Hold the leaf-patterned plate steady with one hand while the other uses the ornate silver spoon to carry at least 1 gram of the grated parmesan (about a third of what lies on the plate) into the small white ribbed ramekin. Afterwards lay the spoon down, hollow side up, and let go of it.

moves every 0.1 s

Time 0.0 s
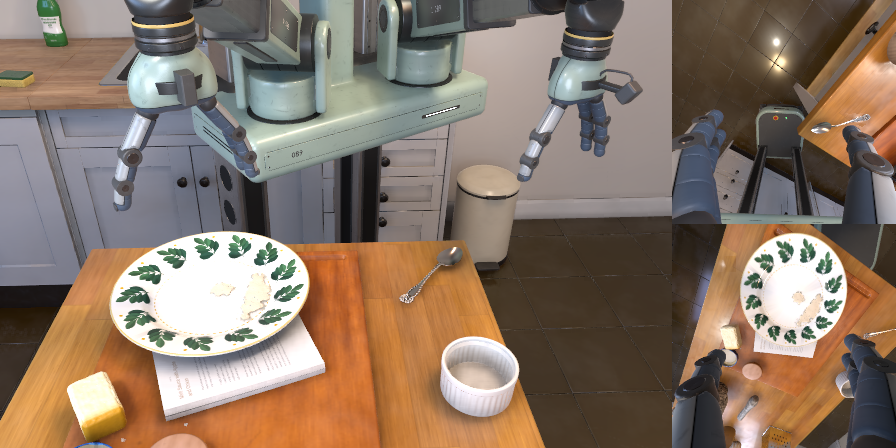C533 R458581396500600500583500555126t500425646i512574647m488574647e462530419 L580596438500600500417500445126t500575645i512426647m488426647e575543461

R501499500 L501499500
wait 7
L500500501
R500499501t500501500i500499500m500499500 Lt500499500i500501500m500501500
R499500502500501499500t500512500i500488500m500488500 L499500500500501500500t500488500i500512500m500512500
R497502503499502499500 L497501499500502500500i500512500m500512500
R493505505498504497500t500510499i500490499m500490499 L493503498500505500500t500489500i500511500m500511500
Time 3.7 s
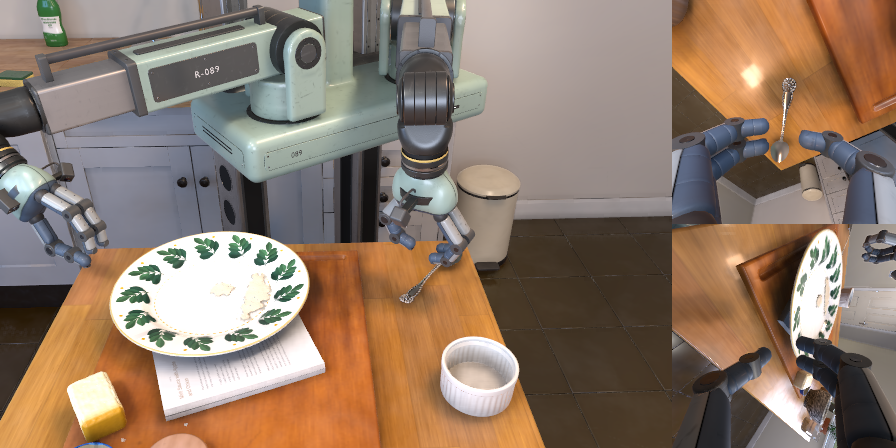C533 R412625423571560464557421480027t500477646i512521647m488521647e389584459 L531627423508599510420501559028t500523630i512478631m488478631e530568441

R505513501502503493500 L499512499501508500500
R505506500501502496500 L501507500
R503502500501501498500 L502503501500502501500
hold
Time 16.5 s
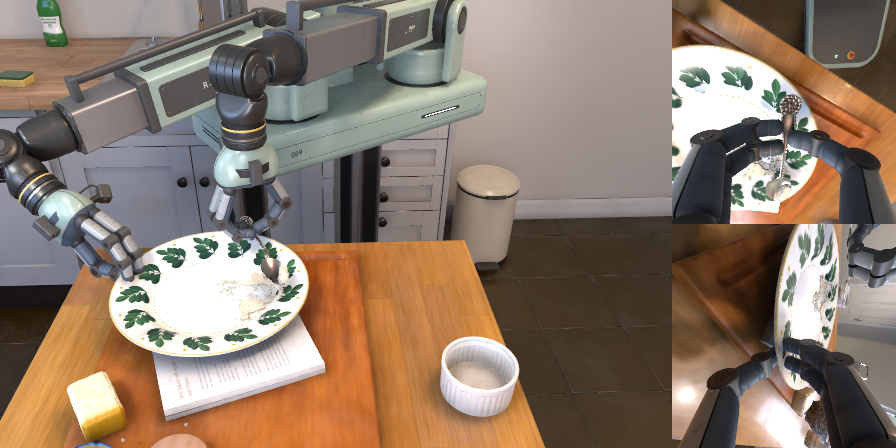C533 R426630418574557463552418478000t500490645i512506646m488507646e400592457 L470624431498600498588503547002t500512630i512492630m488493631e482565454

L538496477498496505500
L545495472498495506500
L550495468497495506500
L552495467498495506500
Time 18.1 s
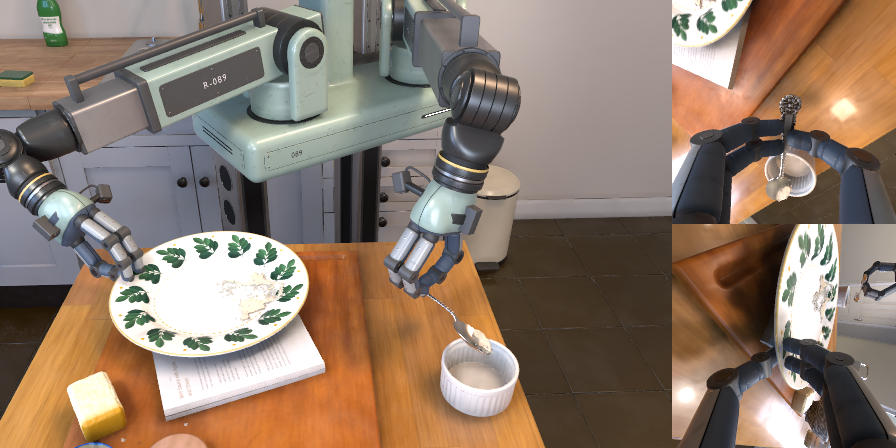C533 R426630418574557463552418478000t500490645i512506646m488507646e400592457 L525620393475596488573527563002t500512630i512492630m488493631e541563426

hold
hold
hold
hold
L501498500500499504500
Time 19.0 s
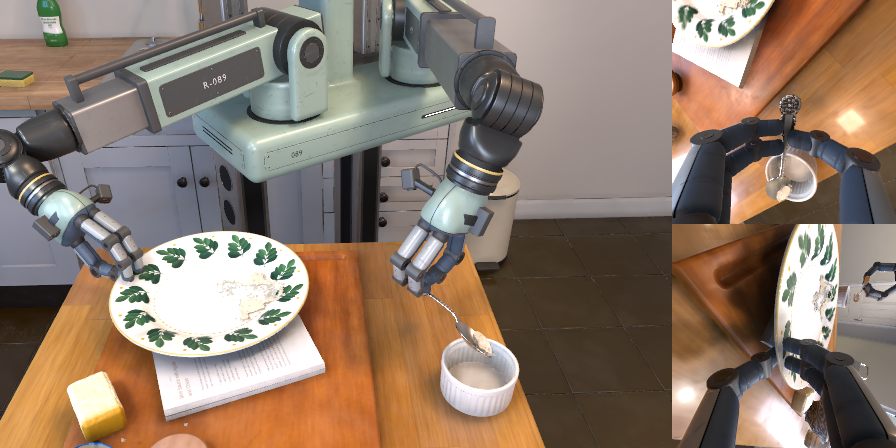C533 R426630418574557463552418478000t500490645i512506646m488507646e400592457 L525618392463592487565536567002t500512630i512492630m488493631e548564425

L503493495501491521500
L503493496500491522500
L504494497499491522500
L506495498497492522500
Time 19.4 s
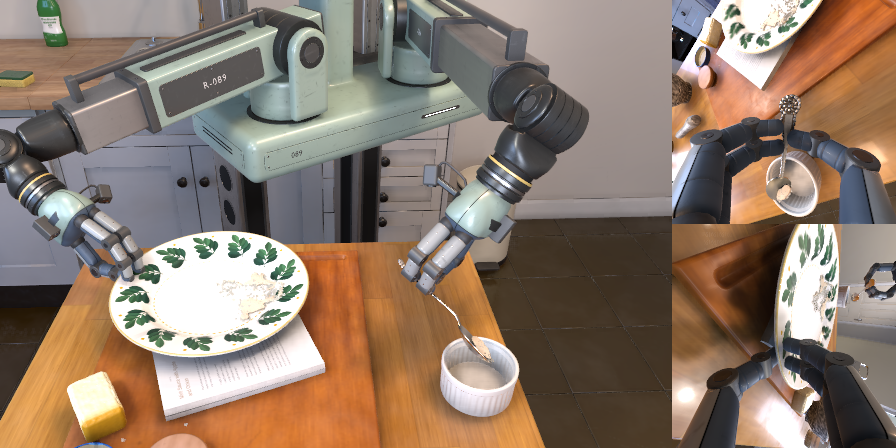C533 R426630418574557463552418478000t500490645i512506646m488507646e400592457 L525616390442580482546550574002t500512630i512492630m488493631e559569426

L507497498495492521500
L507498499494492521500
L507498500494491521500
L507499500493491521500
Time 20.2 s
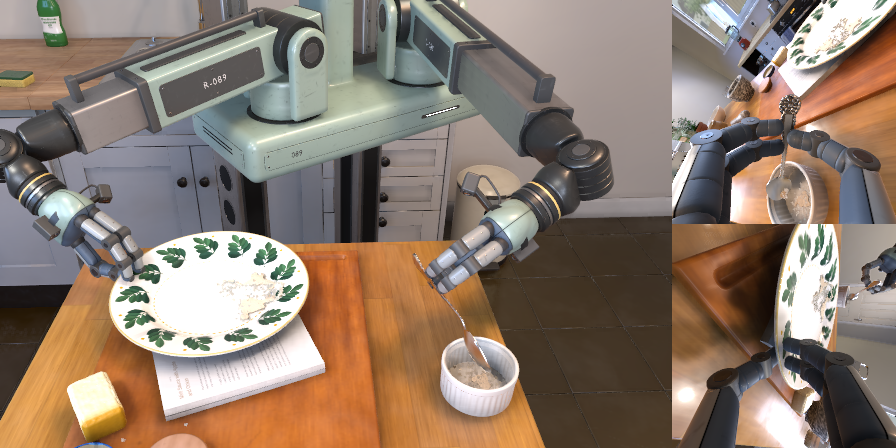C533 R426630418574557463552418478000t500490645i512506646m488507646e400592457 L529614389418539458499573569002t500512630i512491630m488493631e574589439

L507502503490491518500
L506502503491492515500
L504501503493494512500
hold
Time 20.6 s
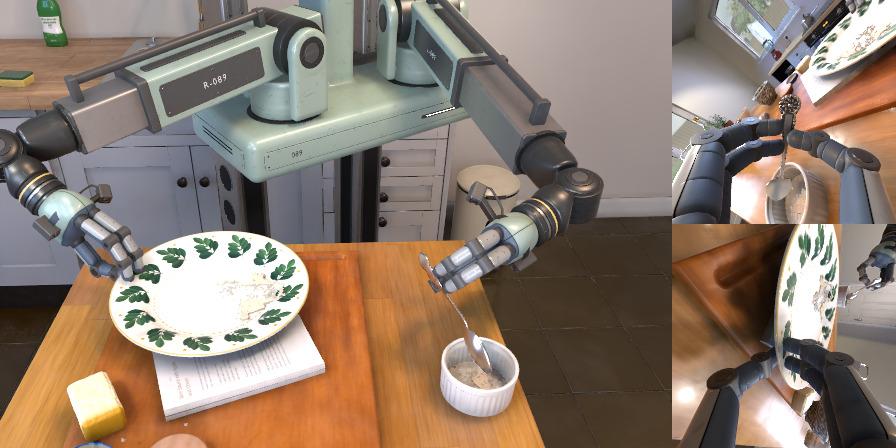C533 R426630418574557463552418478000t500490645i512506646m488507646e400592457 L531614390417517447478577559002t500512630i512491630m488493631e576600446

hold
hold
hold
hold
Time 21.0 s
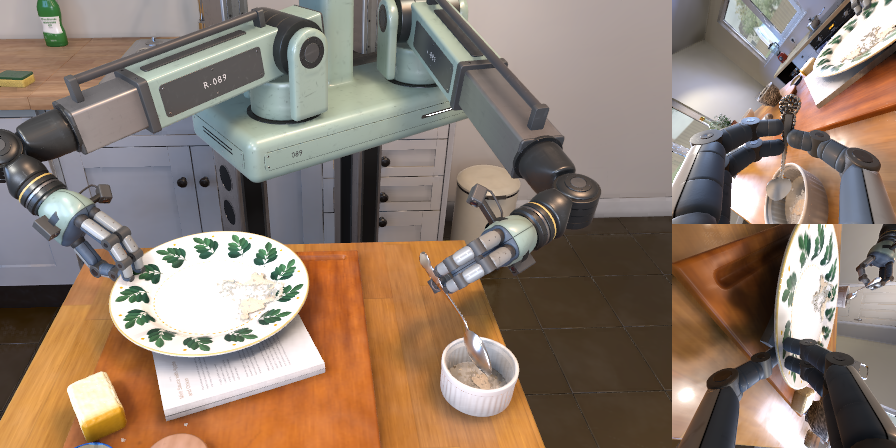C533 R426630418574557463552418478000t500490645i512506646m488507646e400592457 L531615390417515446476578558002t500512630i512491630m488493631e576601447

L501494500500500499500
L500488500500500497500
L496478502501501494500
L488472505502502491500
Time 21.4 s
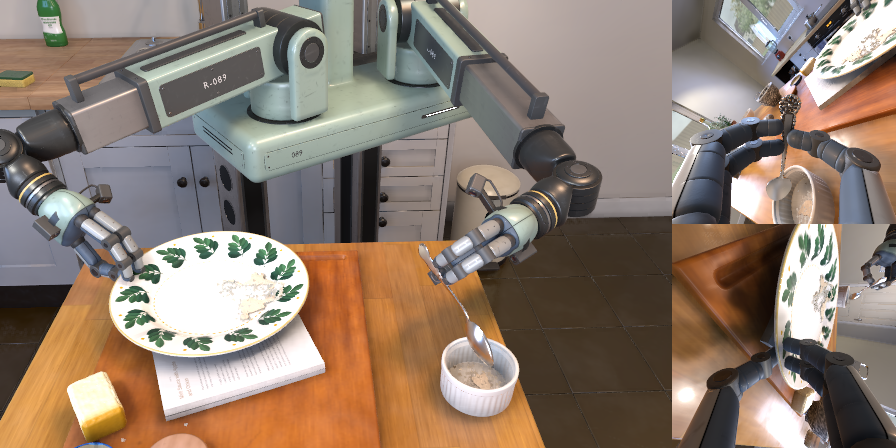C533 R426630418574557463552418478000t500490645i512506646m488507646e400592457 L530610390418519446480578559002t500512630i512491630m488493631e575597447

L472476511503503488500
L457486515503504485500
L446497519504504483500
L442503521504505483500
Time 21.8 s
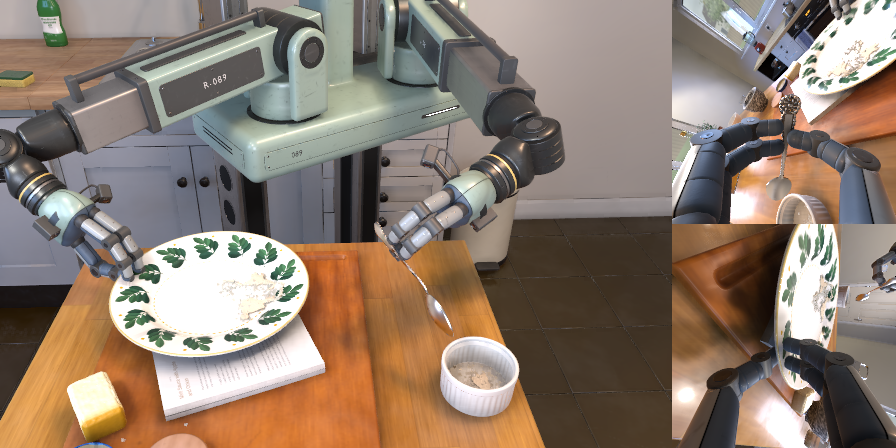C533 R426630418574557463552418478000t500490645i512506646m488507646e400592457 L515606396421536451497578563002t500512630i512491630m488493631e563584450

L440506521504505483500
L440507521504506482500
L439507521504506482500
L440507522505506482500
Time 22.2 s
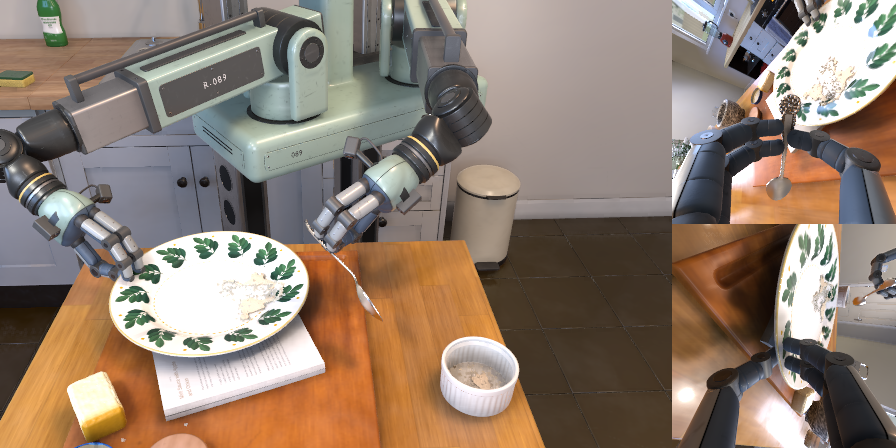C533 R426630418574557463552418478000t500490645i512506646m488507646e400592457 L493610403427555459518573566002t500512630i512491630m488493631e542577453

L440508522505507483500
L440508521505507483500
L439508521505507484500
L439507521505507484500
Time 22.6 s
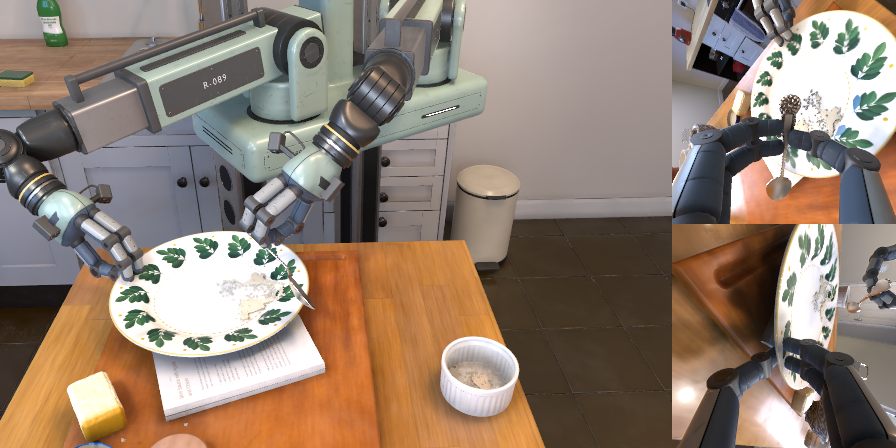C533 R426630418574557463552418478000t500490645i512506646m488507646e400592457 L471613411437571468538563568002t500512630i512491630m488493631e519572455

L439507521506508484500
L441508520506508484500t500496497i500501500m500503499
L446510518506508485500
L456512515505507487500
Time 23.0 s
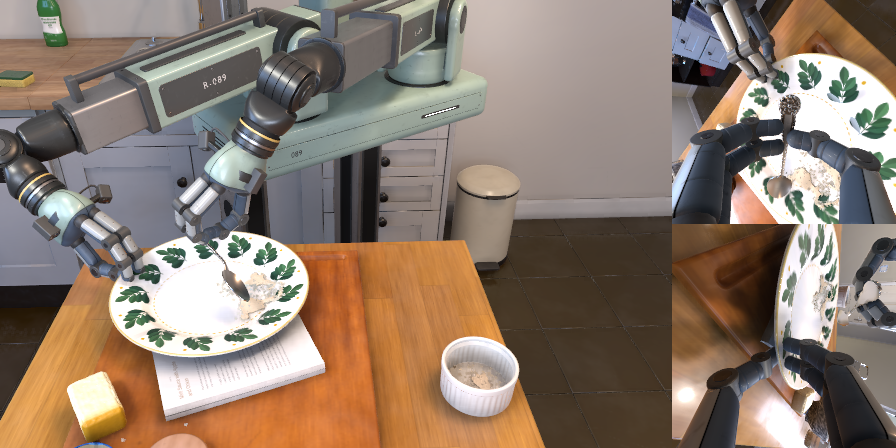C533 R426630418574557463552418478000t500490645i512506646m488507646e400592457 L451617419450584479555550567002t500512630i512491630m488493631e495568454

L473517510504505491500
L489521505502503495500m500503498
L499521502501502498500
L504518501
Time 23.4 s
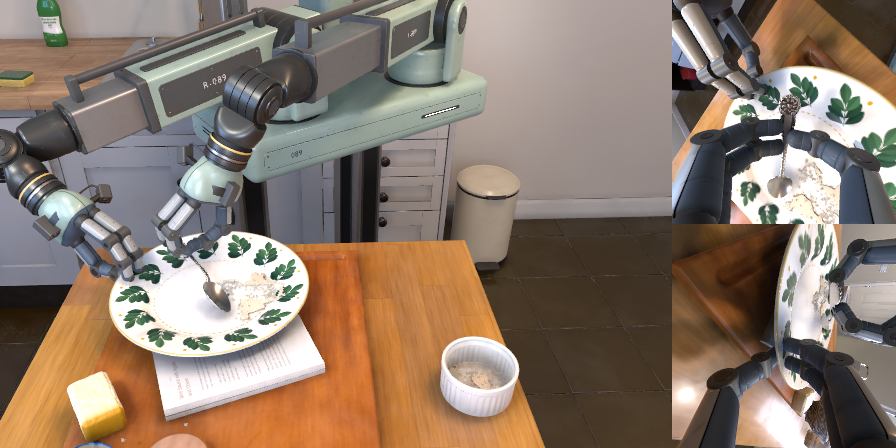C533 R426630418574557463552418478000t500490645i512506646m488507646e400592457 L446624421455588483561544566002t500512630i512491630m488493631e486571453

L507511501500499500500
L512505502500497500500
L518501504
L523500507500499500500
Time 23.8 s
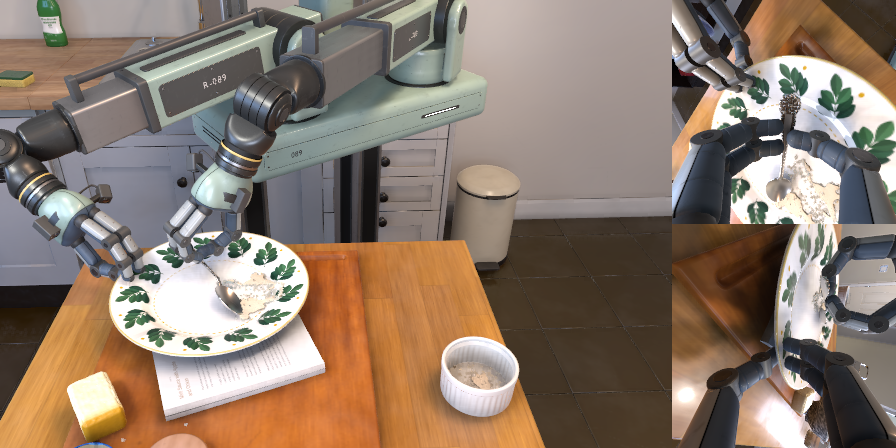C533 R426630418574557463552418478000t500490645i512506646m488507646e400592457 L451627421456588482560544567002t500512630i512491631m488493631e488574454

L525500510500507500500
L523499512500515500500
L522499512501521500500
L522499511501523500500
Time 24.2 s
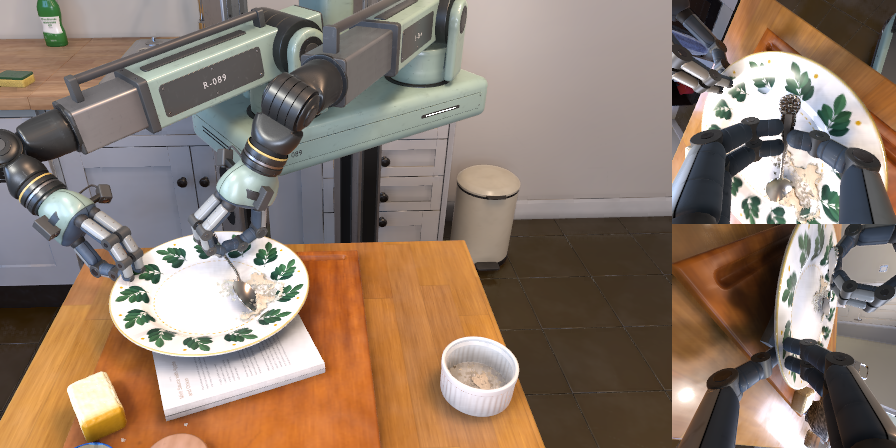C533 R426630418574557463552418478000t500490645i512506646m488507646e400592457 L458627426454588490571544556002t500512630i512491631m488493631e496574455

L523499509501523500500i500502499
L523499508500523501500
L523499507500522501500
L523499505500521500500
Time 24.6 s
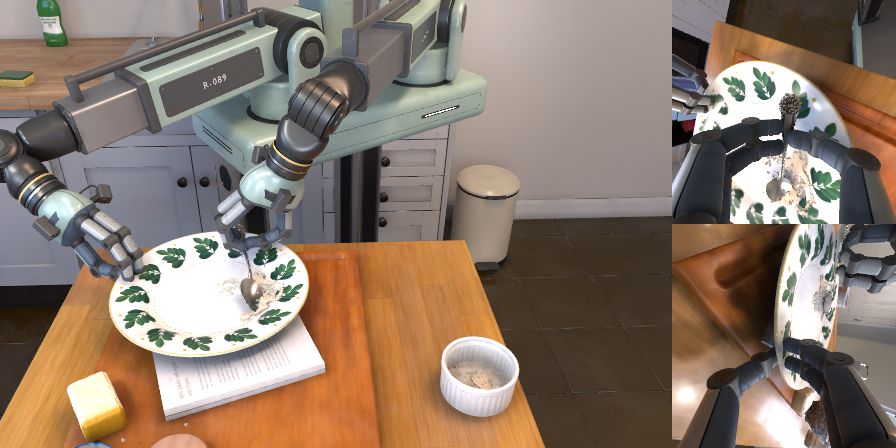C533 R426630418574557463552418478000t500490645i512506646m488507646e400592457 L466627429452588503583544534002t500512630i512491631m488493631e503574451

L522499503501517500500
L521499500500513500500
L520498497499509499500
L518498496497507498500
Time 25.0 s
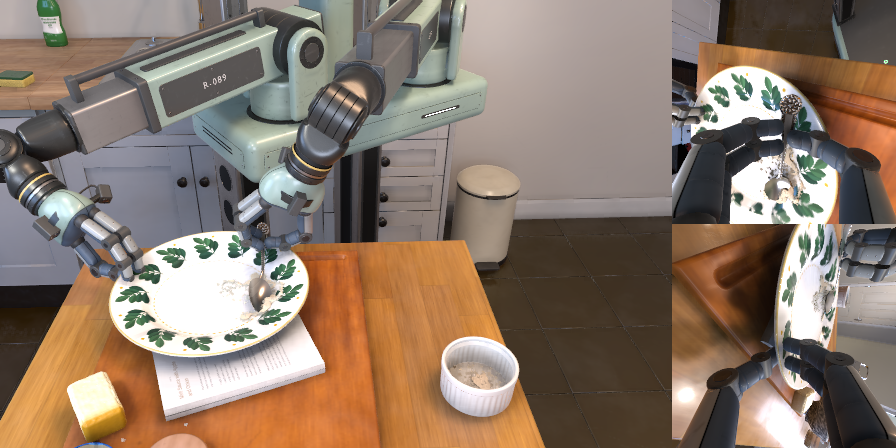C533 R426630418574557463552418478000t500490645i512506646m488507646e400592457 L473627429454588510588544520002t500512630i512492630m488493631e509574447

L514499496495506492500
L510500497494505485500
L504501499494503480500
L500502500494501478500
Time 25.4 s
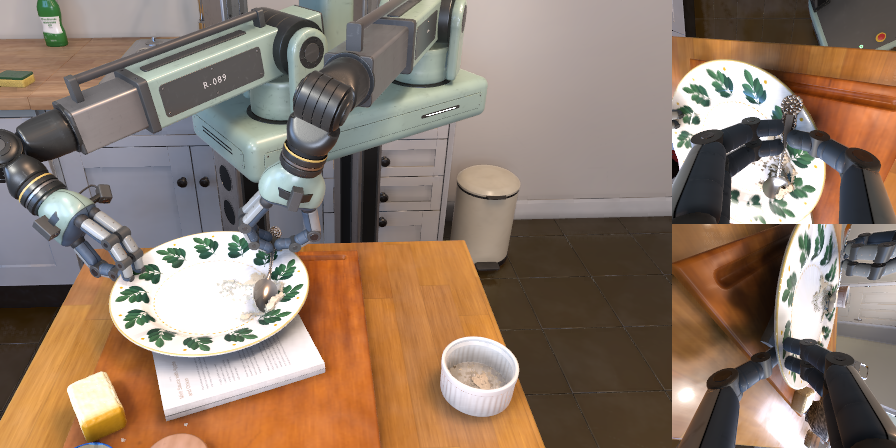C533 R426630418574557463552418478000t500490645i512506646m488507646e400592457 L476627427470595506595529512002t500512630i512492630m488493631e505571447

L497503501494499478500
L496502502493498478500
L495498503493497479500
L495494503493495480500
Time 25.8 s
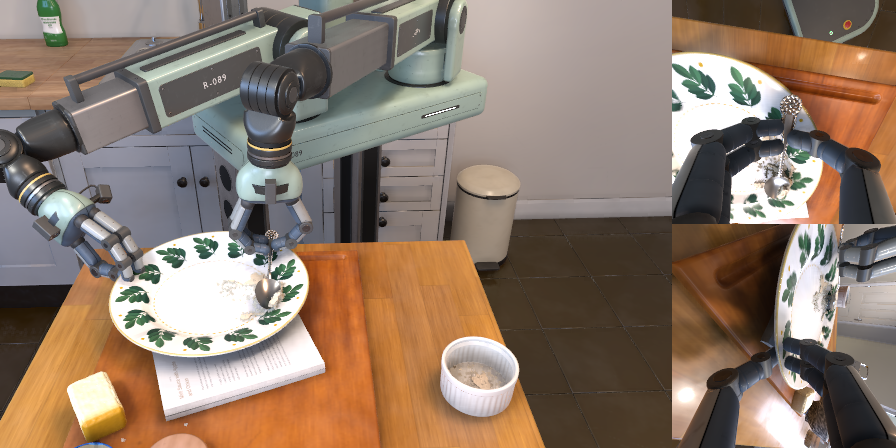C533 R426630418574557463552418478000t500490645i512506646m488507646e400592457 L475628428496600497599504513002t500512630i512492630m488493631e491569451

L495493503494495483500
L496494502496496487500
L498497501498498492500
L500498500
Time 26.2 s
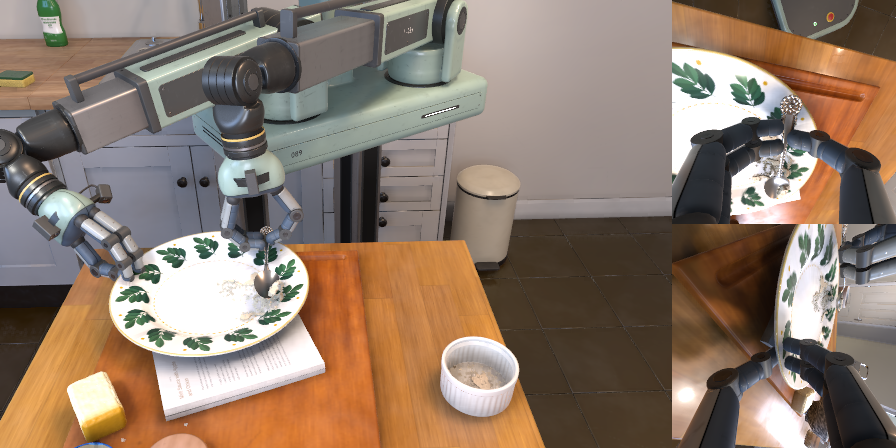C533 R426630418574557463552418478000t500490645i512506646m488507646e400592457 L474626428512599492598490518002t500512630i512492630m488493631e480568454

hold
hold
hold
hold
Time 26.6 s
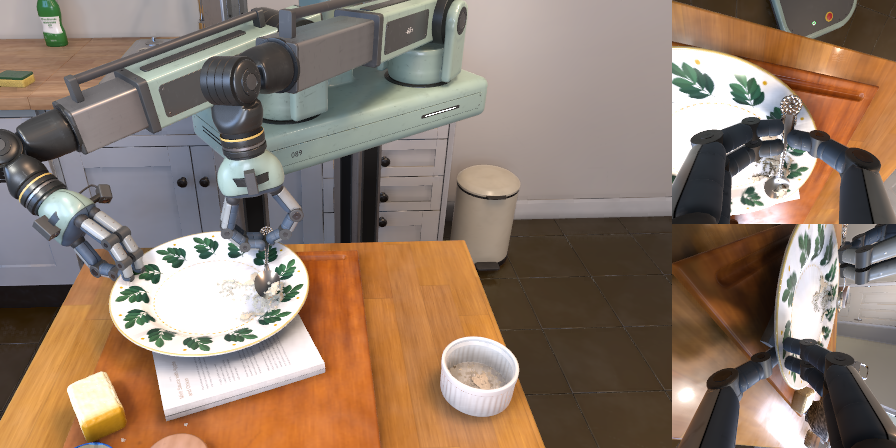C533 R426630418574557463552418478000t500490645i512506646m488507646e400592457 L474626428512599492598489518002t500512630i512492630m488493631e480568454

hold
hold
hold
hold
L505499498499499501500
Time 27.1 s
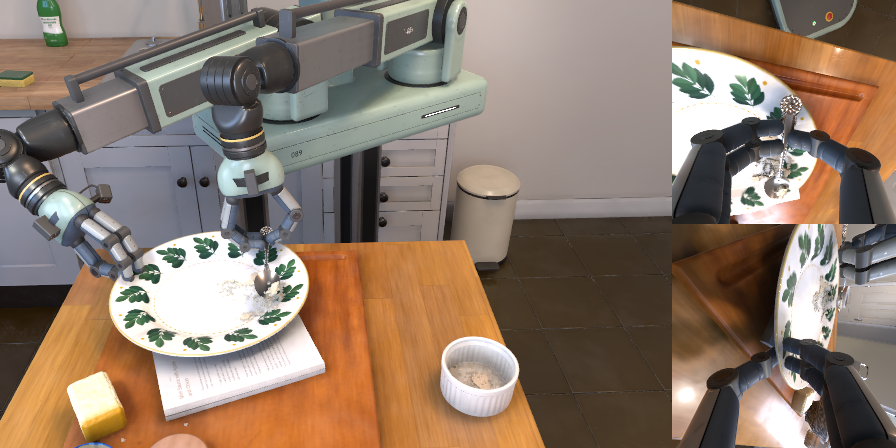C533 R426630418574557463552418478000t500490645i512506646m488507646e400592457 L474626428512599492598489518002t500512630i512492630m488493631e480568454

L509498495499497502500
L518497489498495504500
L527495483498493506500
L537494477498490509500
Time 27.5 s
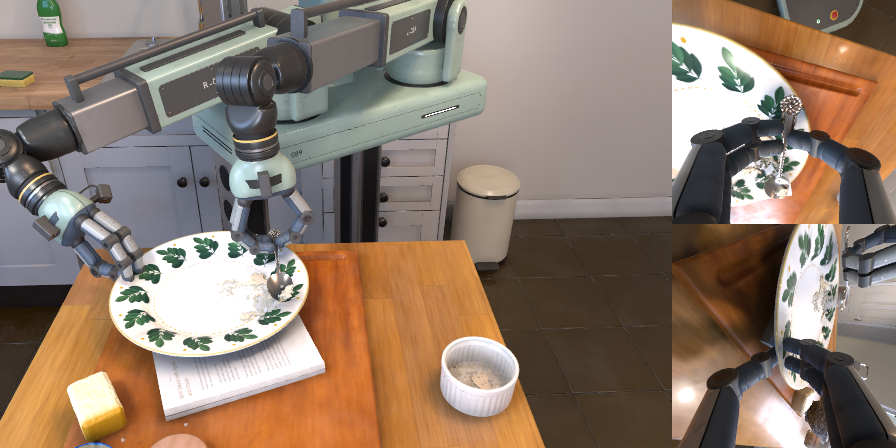C533 R426630418574557463552418478000t500490645i512506646m488507646e400592457 L479626425508599491597494523002t500512630i512492630m488493631e486567452

L545493472498488511500
L551493468497486512500
L553493466497485512500
L554492465498485513500
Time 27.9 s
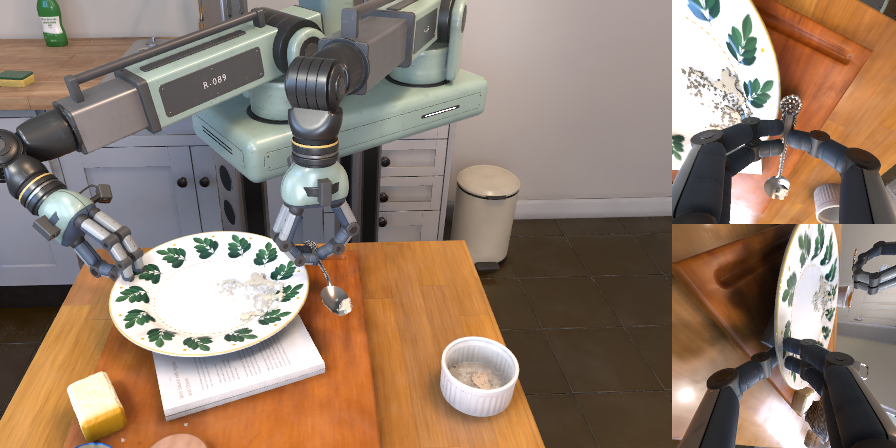C533 R426630418574557463552418478000t500490645i512506646m488507646e400592457 L495624414496599489592508538002t500512630i512492630m488493631e505565444

L554492465499485513500
L555492465499485513500
L554492467499485513500
L551493469500486513500
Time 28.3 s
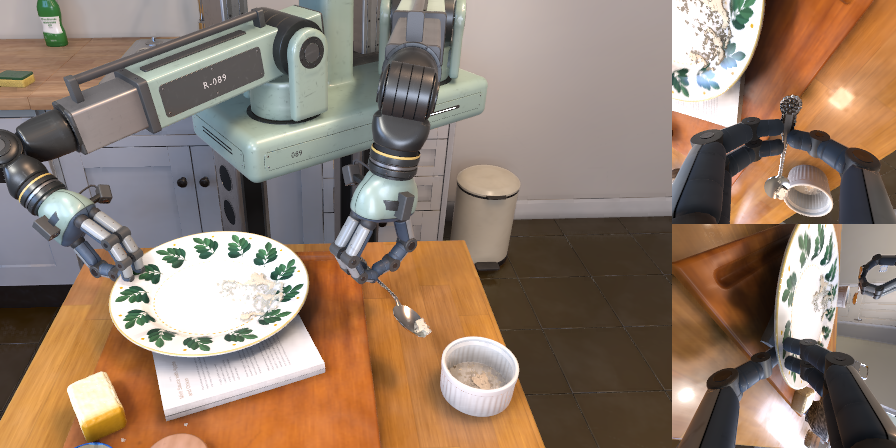C533 R426630418574557463552418478000t500490645i512506646m488507646e400592457 L513621401483598486581522554002t500512630i512492630m488493631e528564434

L545494473500488513500
L534495480499491515500
L524496489497495518500
L515497496495498521500
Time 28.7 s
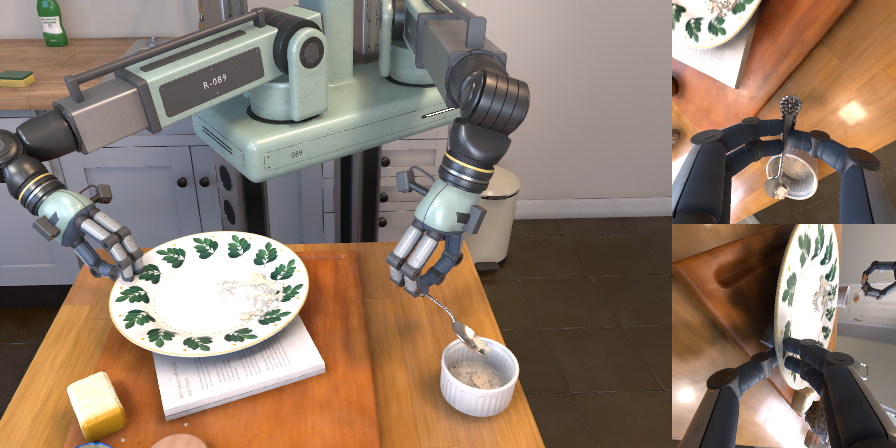C533 R426630418574557463552418478000t500490645i512506646m488507646e400592457 L526619393467593483569536563002t500512630i512492630m488493631e546565428

L511499501494499522500
L508499502494500523500
L508499502494500523500
L508500502494500523500
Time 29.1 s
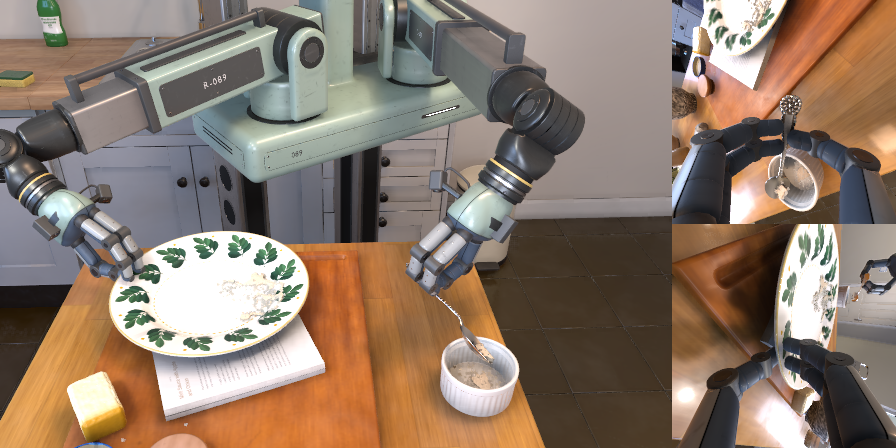C533 R426630418574557463552418478000t500490645i512506646m488507646e400592457 L528619393443579477555557560002t500512630i512492630m488493631e561572432

L509500502494500522500
L509501503495500522500
L510501503494500522500
L510502503494500523500
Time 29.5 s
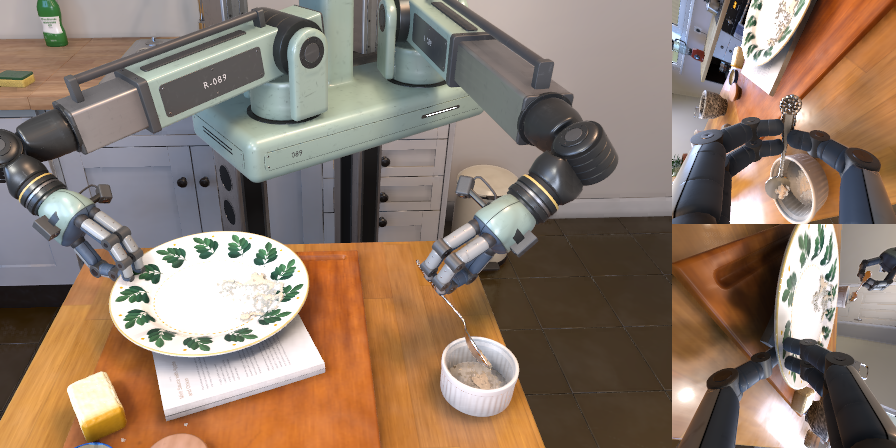C533 R426630418574557463552418478000t500490645i512506646m488507646e400592457 L530619394424559472537574556002t500512630i512492630m488493631e572582435

L510502503494500523500
L510502502494501523500
L510503503494501522500
L511503502494500522500
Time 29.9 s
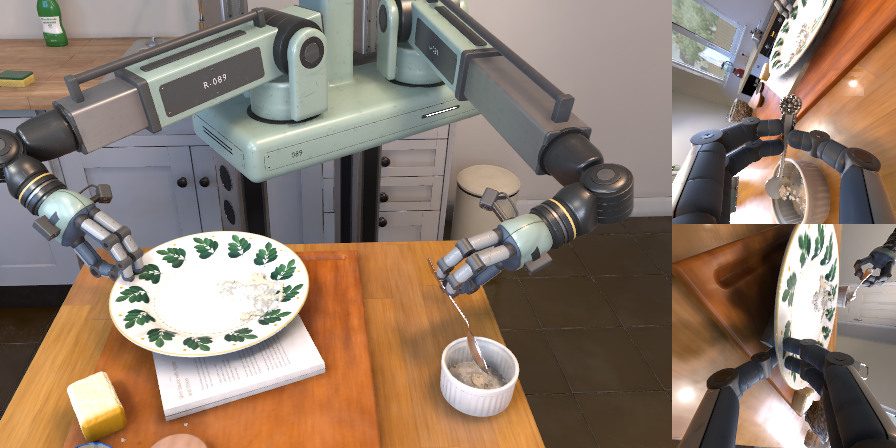C533 R426630418574557463552418478000t500490645i512506646m488507646e400592457 L533619394411534470515585550002t500512630i512492630m488493631e582596437

L510503503495500522500
L509502502496500518500
L507501502497500513500
L504500501498500507500
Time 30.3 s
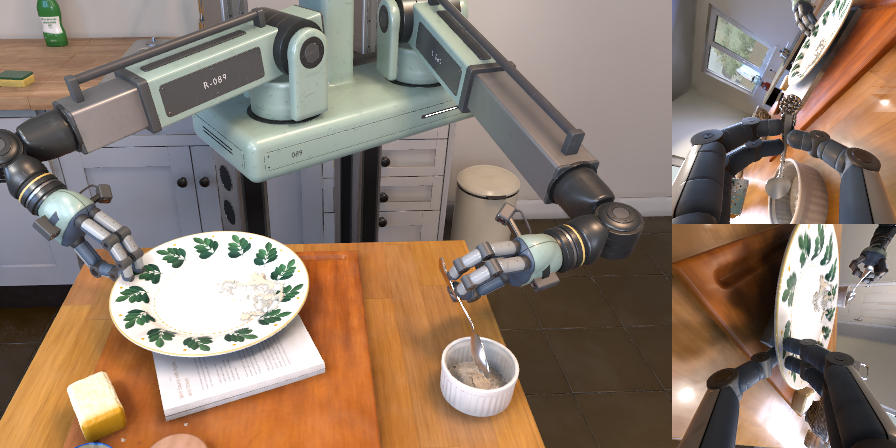C533 R426630418574557463552418478000t500490645i512506646m488507646e400592457 L536620395406512468495589546002t500512630i512492630m488493631e587608438

hold
hold
hold
L500495501
